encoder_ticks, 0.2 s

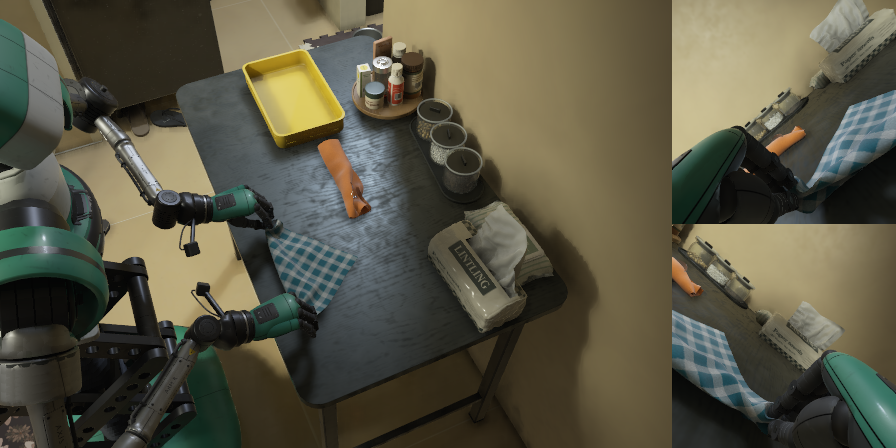R joints -13 47 -28 130 -35 -46 69, 421 -177 40, 50 -1 -86, 86 9 50, 0, tips 14 37 125, 21 50 126, 4 50 126, -13 51 122, -28 52 110. L joints 31 46 -77 125 -35 -73 85, 425 80 41, 51 2 -86, -86 8 -51, 0, tips 14 -40 125, 22 -53 126, 4 -52 126, -13 -47 121, -28 -49 109. Torso joints 241. Base. Camera 278 -775 1127, 21 58 -79, 93 -37 -2
1903,2582,1727,3532,1648,1521,2830,0,14,37,125,21,50,126,4,50,126,-13,51,122,-28,52,110,2402,2573,1174,3475,1649,1214,3013,0,14,-40,125,22,-53,126,4,-52,126,-13,-47,121,-28,-49,109,241,0,0,2048

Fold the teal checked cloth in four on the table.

1904,2584,1727,3535,1651,1519,2828,34,15,19,124,21,74,126,4,72,126,-13,72,122,-28,76,109,2402,2573,1174,3475,1649,1214,3013,0,16,-59,119,20,-42,123,4,-47,124,-13,-48,122,-28,-50,109,241,0,0,2048
